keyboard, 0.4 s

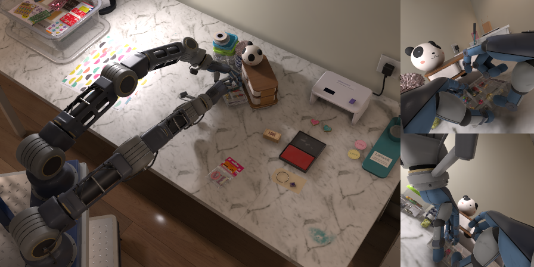R 22 1417 1271, 51 61 60, 59 -76 27, 36, tips 11 5 94, 13 71 93, 5 37 62, -9 34 56. L 27 1450 1301, 27 86 -44, -96 25 -11, 69, tips 29 -6 105, 20 -87 105, 2 -88 105, -11 -85 102. Camera 1465, -4 80 60, 100 6 0

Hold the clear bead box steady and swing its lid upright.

R> r3 x11 thumb 1 1 -1 L> a1 f3 w1 i4 j1 x14
